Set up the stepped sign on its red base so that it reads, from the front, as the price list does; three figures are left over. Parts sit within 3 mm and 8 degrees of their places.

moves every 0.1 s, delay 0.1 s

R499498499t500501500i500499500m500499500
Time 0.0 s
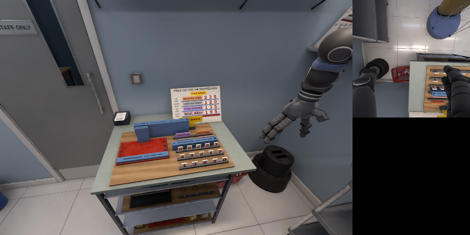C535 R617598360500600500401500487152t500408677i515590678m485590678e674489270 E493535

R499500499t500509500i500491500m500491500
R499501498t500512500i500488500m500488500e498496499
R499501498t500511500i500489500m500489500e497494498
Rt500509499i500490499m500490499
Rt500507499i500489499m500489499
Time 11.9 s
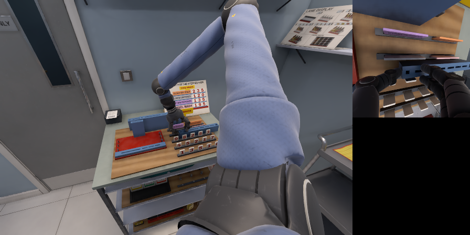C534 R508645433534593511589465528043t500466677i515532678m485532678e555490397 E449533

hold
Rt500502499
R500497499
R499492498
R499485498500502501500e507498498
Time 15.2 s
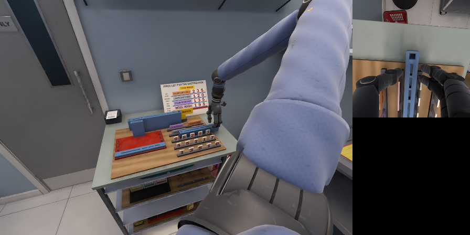C534 R565644451500600501530501405043t500467677i515532678m485532678e605487372 E449533

R500510498
R500507498t500505500i500496500m500496500
Rt500506500i500489500m500489500
Rt500506500i500490500
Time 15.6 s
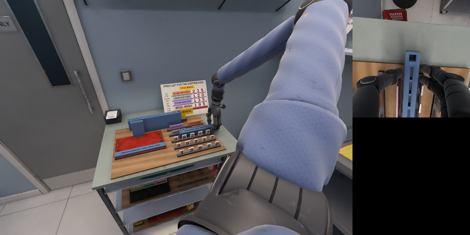C534 R565649451500600501530501405039t500469677i515530678m485530678e606490374 E449533

R500498499t500506500i500495500m500495500
R500499499t500506498i500497499m500497499
Rt500517494i500490496m500490496
R500498498t500525489i500481493m500481493
R500492498t500526489i500480492m500480492
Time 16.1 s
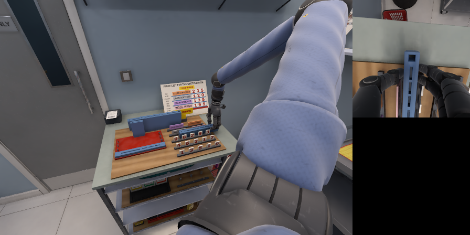C534 R565649451500600501530501405030t500473677i515525678m485525678e606491374 E449533

R500484499t500526489i500479492m500479492
R500470499t500526489
R498460498
R491460495
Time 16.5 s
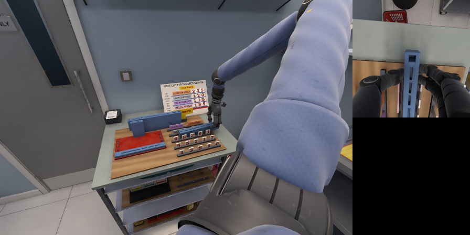C534 R565643451500600501530501405028t500474676i515524678m485525678e605487371 E449533

R483467493
R468480488499501501500
R455492484
R448499481499500501500e489507514
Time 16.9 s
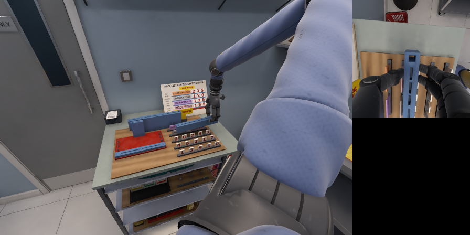C534 R557630448500600501530501405028t500474676i515524678m485525678e603479368 E449533

R444501478e487508516
R442500477499500502500e487510517
R442500477e485511519
R442500478499500502500e482512520
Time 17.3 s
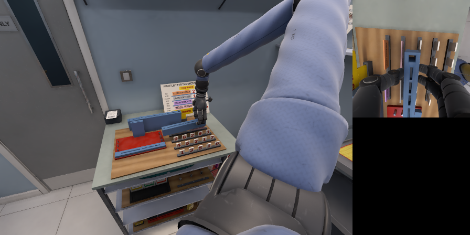C534 R533630439500600500530501404028t500474676i515524678m485525678e598481373 E449533

R442500478e479511521
R442500478499500502500e476509520
R442500478e473508520
R443501478499500503500e468507519
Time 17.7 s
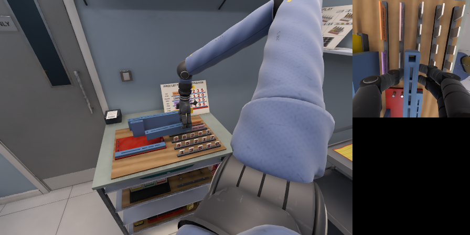C534 R508631430499600500530500404028t500474676i515524678m485524678e587483381 E449533

R443500478
R443499478
R445500479
R452503482
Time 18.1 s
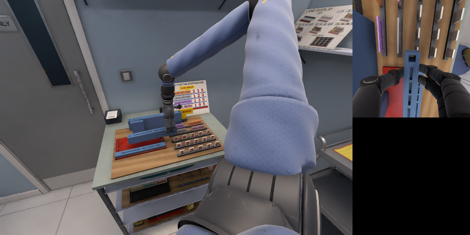C534 R483632421498600499530500404028t500474676i515524678m485524678e569483388 E449533

R462506486
R477508491499500503500
R491509496
R499505499500500502500
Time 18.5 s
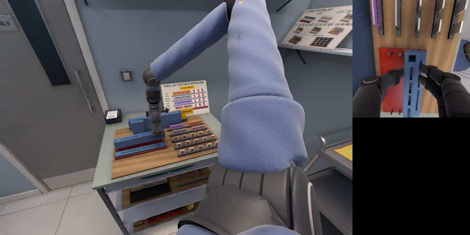C534 R467636415497600499530500404028t500474676i515524678m485524678e555483393 E449533

R501501500
hold
R500499499500500501500
hold
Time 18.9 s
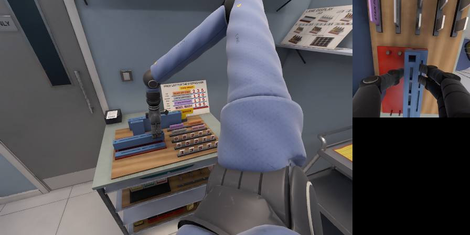C534 R466638415496600499530500404028t500474676i515524678m485525678e554484393 E449533

Rm500478491
hold
hold
R500498498500500501500
R500499498
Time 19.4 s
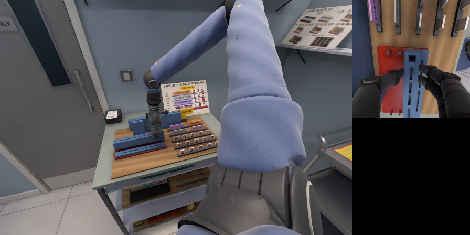C534 R466638415496600499530500404028t500474676i515524678m485524678e555485394 E449533

R500501499
R500503499500500501500
R499503499
R500503499
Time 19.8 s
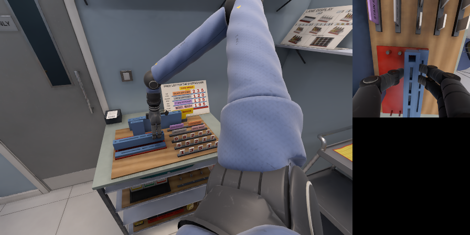C534 R466639416495600499530500404028t500474676i515524678m485524678e555486394 E449533

R500503499501500501500
R500504498
R500504498
R500503499
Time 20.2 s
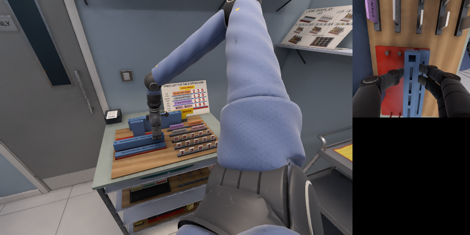C534 R466642416495600499530501405028t500474676i515524678m485524678e555487395 E449533

R500503499
R500504499
R500504499
R500504499
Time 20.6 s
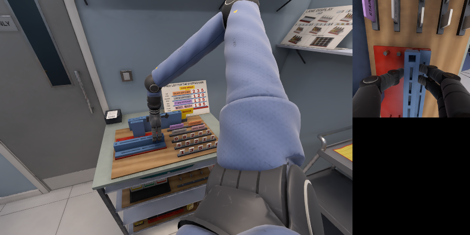C534 R466644416495600499530501405028t500474676i515524678m485524678e554488396 E449533

R500503499500500501500
R500502499
hold
hold
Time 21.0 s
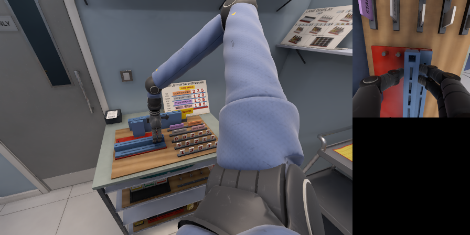C534 R466646416494600499530501405028t500474676i515524677m485524678e553490397 E449533

R500498499
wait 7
R500498499500500500500t500519493i500486495m500484494
Rt500505499i500496499m500495499
Rt500499500i500501500m500501500
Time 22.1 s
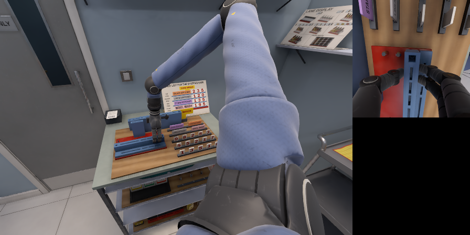C534 R466646416495600499530500405028t500474676i515525677m485525678e553489397 E449533

Rt500498500i500502500m500502500
Rt500497500i500503500m500503500
Rt500496500i500504500m500504500
Rt500493500i500506500m500506500
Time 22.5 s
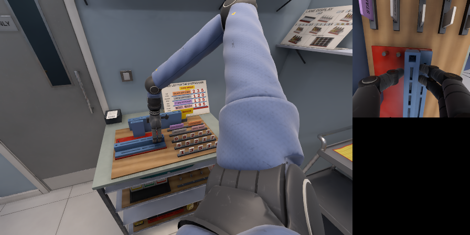C534 R466646416494600499530500405034t500471676i515528678m485528678e553489397 E449533

Rt500495500
hold
hold
R500497498
R500492498
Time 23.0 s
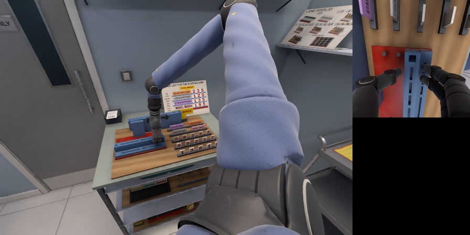C534 R466646416494600499530500405045t500466677i515533678m485533678e553490397 E449533

R500486500500501500500t500501500m500499500
R502477508499506499500t500504499i500498500m500496499
R504471517497513499500t500501500i500500501m500499500
R506471528495522498500i500499500
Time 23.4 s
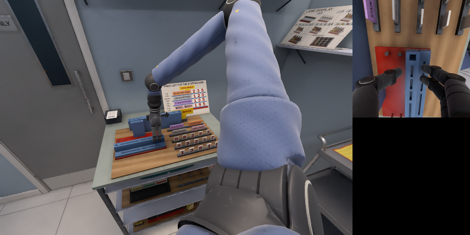C534 R466641417495600498526500403044t500467676i515533678m485532678e555487395 E449533

R509475538494528498500m500501500
R510476544493531499500
R511477545492533500500
R512477545492533500500
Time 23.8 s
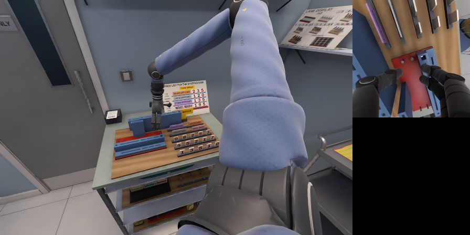C534 R470630433494599491488491401043t500467676i515532678m485532678e561488394 E449533

R512477544493533501500
R512477544493533502500
R512477544494533503500
R512477543494532504500
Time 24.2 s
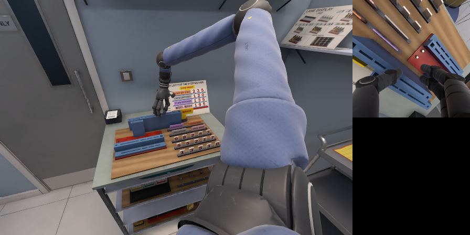C534 R475620452485598484442478421043t500467676i515532678m485532678e567494396 E449533

R511479541495531505500
R510484536497528505500
R509493529498523504500
R506508519499515503500
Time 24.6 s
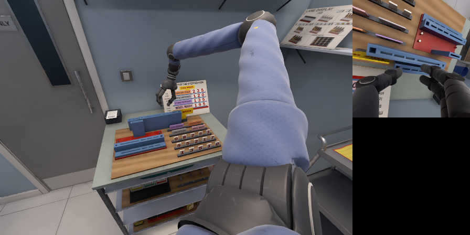C534 R479612470471595486416468457043t500467676i515532678m485532678e575503397 E449533

R503521511500509502500
R501534504500504501500
R500537500
R500530498
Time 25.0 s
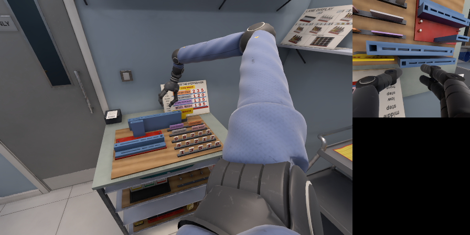C534 R480620477466593489411464472043t500467676i515532678m485532678e578511400 E449533

R501518497
R501507497
R500501498
hold
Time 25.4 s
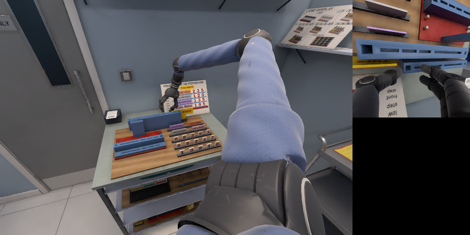C534 R481630477466593489411464472043t500467676i515532678m485532678e578515401 E449533

hold
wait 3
R501498498
hold
R501498498
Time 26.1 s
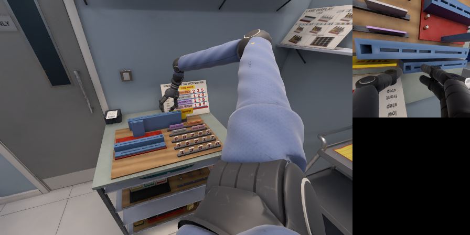C534 R481631477466593489411464472043t500467676i515532678m485532678e578515401 E449533

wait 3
R500501498
R500505497
R501509497500501500500
R500511497
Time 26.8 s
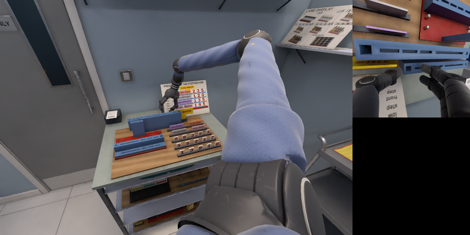C534 R481632477466593489411464472043t500467676i515532678m485532678e578516401 E449533

R498508497
R495504496
R492499496
R491498496
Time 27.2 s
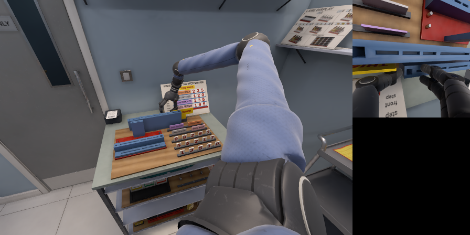C534 R480636476466593489411464473043t500467676i515532678m485532678e577518402 E449533

R487498494
R482498492
R478498492
R478498492t500502500
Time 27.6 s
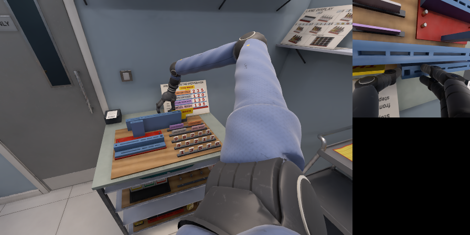C534 R474636474466593489411464473045t500465677i515532678m485532678e574517403 E449533

R484498493t500503500
R491497495
hold
R499498498
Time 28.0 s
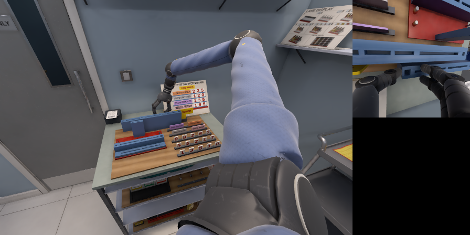C534 R467636472466594489411465473044t500466677i515532678m485532678e570516404 E449533

Rt500502499
hold
R500497498t500502499
R501491499
R502484499
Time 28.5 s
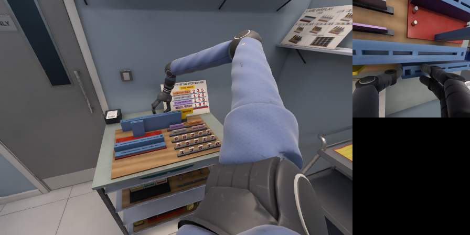C534 R467636472466593489411464473043t500467676i515532678m485532678e570516404 E449533

R500475498501496499500
R496471497501492498500t500499500
R485474495501484497500
R476482492502476495500
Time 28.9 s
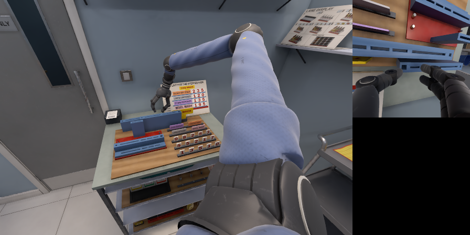C534 R466626472468594488413466465042t500468676i515532678m485532678e568510402 E449533

R468489491504470493500
R465494489505468493500
R464495488506467494500
R466495487506466495500
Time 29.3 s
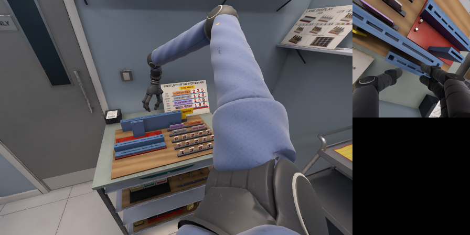C534 R453623468484597482435476428043t500467676i515532678m485532678e542497402 E449533

R466494487507467497500
R465494487508467498500e449492491
R465496487508467498500e460502496
R465497488508467499500e469508500
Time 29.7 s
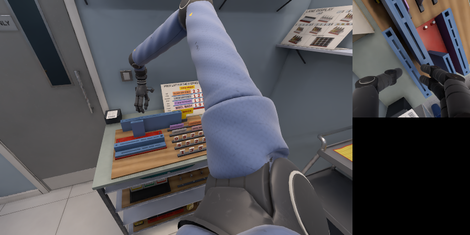C534 R438621463497599488478488403043t500467676i515532678m485532678e517488397 E449533

R467500488508469500500e479513504
R471506488507472500500e487519508
R479515491505479501500e492523511
R487522494503487501500e492521509
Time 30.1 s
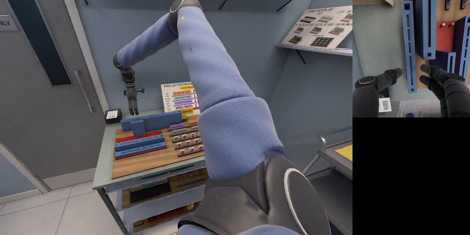C534 R424624459501600498522498402043t500467676i515532678m485532678e509492397 E449533

R494521497502494501500e492518507
R498515498
R501508498
R501502498
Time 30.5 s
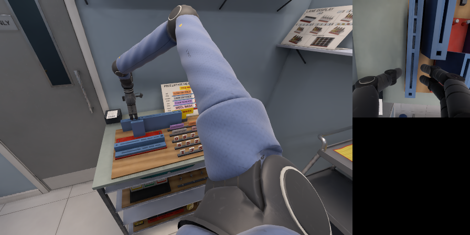C534 R422632458500600500530500405043t500467676i515532678m485532678e507497400 E449533

R500499498
hold
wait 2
R501502498
R501507497501500500500
